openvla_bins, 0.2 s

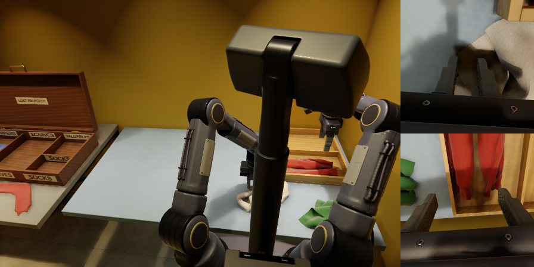R 512 34 1062, 7 83 56, 17 -56 81, 80. L 230 229 1120, 6 83 56, 97 8 -24, 25. Base. Camera 1634, -7 -83 -56

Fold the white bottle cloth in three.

128 128 128 128 128 128 186 128 134 132 128 128 128 57 128 128 128
